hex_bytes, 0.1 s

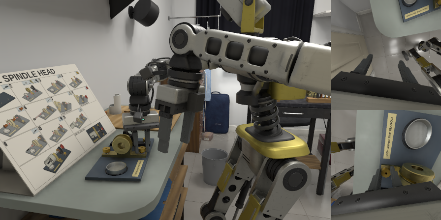R -85 328 734, 0 100 0, -96 0 -26, 24. L 16 199 478, -15 99 -1, 59 10 80, 72. Base. Camera 1229, -1 26 97, 100 2 0

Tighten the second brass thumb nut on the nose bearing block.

800800800800801AA0DE8800800800800800800581800800800
